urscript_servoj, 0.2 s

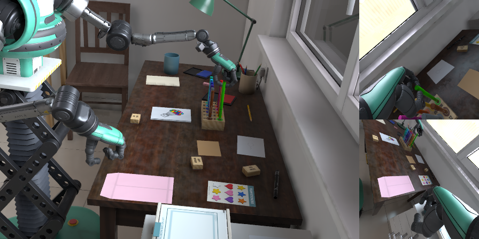R joints -22 43 34 116 76 -80 -43, 348 -401 200, 0 0 -100, 76 65 0, 14, tips 18 26 107, 17 67 108, 7 44 74, -10 40 66, -21 39 60. L joints 49 18 -16 56 37 -61 -14, 680 245 183, 5 -8 -100, -96 26 -7, 2, tips 18 -34 106, 19 -57 108, 7 -45 62, -10 -42 56, -22 -42 51. Torso joints 337. Base. Camera 543 -1279 780, -2 90 -44, 100 6 8
servoj([-0.3775, 0.7498, 0.5926, 2.0207, 1.3337, -1.4023, -0.7453]) # right
rq_move(217) # right
set_thumb([0.018, 0.026, 0.107]) # right
set_index([0.017, 0.067, 0.108]) # right
set_middle([0.007, 0.044, 0.074]) # right
set_ring([-0.010, 0.040, 0.066]) # right
set_little([-0.021, 0.039, 0.060]) # right
servoj([0.8620, 0.3140, -0.2713, 0.9746, 0.6516, -1.0619, -0.2514]) # left
rq_move(249) # left
set_thumb([0.018, -0.034, 0.106]) # left
set_index([0.019, -0.057, 0.108]) # left
set_middle([0.007, -0.045, 0.062]) # left
set_ring([-0.010, -0.042, 0.056]) # left
set_little([-0.022, -0.042, 0.051]) # left
set_torso([0.337])
set_base([0.000, 0.000, 0.0000])

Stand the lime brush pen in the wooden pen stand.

set_thumb([0.018, 0.027, 0.107]) # right
set_index([0.018, 0.068, 0.108]) # right
servoj([0.8595, 0.3133, -0.2704, 0.9647, 0.6539, -1.0524, -0.2582]) # left
rq_move(254) # left
set_thumb([0.019, -0.042, 0.102]) # left
set_index([0.021, -0.047, 0.103]) # left
set_ring([-0.010, -0.043, 0.056]) # left
set_little([-0.021, -0.041, 0.052]) # left
